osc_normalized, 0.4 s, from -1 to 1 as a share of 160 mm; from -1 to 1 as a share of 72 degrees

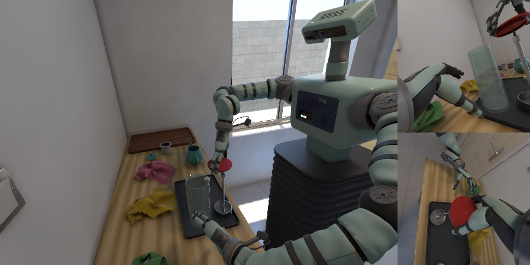R 483 18 224, -10 -16 -98, 68 71 -18, 81, tips 13 17 107, 18 113 87, 3 113 90. L 595 171 106, 7 -79 -60, -65 42 -63, 81, tips 13 10 103, 18 -89 104, 3 -90 105. Base. Camera 690 563 592, -20 -90 -39, -97 24 -6

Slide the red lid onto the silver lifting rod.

[-0.024, 0.059, -0.015, 0.001, -0.002, 0.035, -0.71, 0.000, 0.000, 0.000, 0.000, 0.000, 0.000, 0.000, 0.000, 0.000, 0.000, 0.000, 0.000, 0.000, 0.000, 0.000, -1.00, 0.000, 0.000, 0.000, 0.000, 0.000, 0.000, 0.000, 0.000, 0.000, 0.000, 0.000, 0.000]
